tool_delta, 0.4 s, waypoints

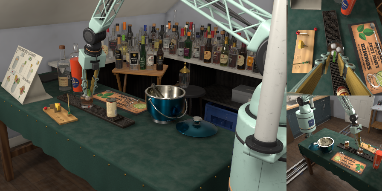R -290 578 1651, -17 94 30, 86 0 50, 28. Base. Camera 1470, 0 35 94, 100 -1 0

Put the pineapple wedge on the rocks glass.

R521472463501499497504 B500500500
